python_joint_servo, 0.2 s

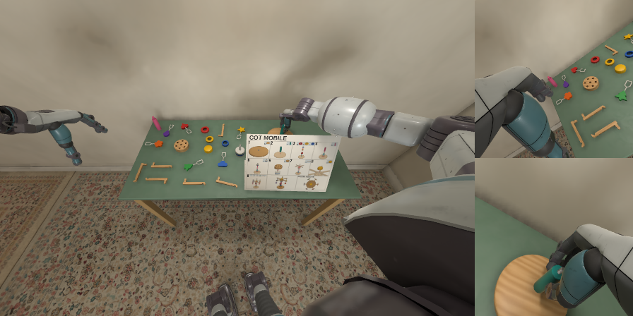R joints 63 66 -69 88 40 -47 63, 720 -539 97, 0 2 -100, 92 -39 -1, 18, tips 21 40 152, 34 81 154, 8 76 154. L joints 59 66 -39 115 67 -68 17, 660 332 361, 0 0 -100, -92 39 0, 119, tips 22 14 152, 30 -130 154, 6 -130 154. Torso joints 528. Base. Head -20 54. Camera 147 -25 773, 55 -20 -81, -34 -94 0
right.servo_j([1.097, 1.155, -1.213, 1.535, 0.696, -0.828, 1.105])
right.gripper.move(0.018)
right.move_thumb(0.021, 0.040, 0.152)
right.move_index(0.034, 0.081, 0.154)
right.move_middle(0.008, 0.076, 0.154)
left.servo_j([1.037, 1.156, -0.674, 2.003, 1.166, -1.189, 0.295])
left.gripper.move(0.119)
left.move_thumb(0.022, 0.014, 0.152)
left.move_index(0.030, -0.130, 0.154)
left.move_middle(0.006, -0.130, 0.154)
torso.move(0.528)
base.move(0.000, 0.000, 0.000)
head.move(-0.347, 0.944)

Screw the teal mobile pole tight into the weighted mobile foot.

right.servo_j([1.074, 1.072, -1.148, 1.543, 0.556, -1.173, 1.516])
right.gripper.move(0.004)
right.move_thumb(0.022, 0.047, 0.150)
right.move_index(0.033, 0.075, 0.153)
right.move_middle(0.009, 0.073, 0.152)
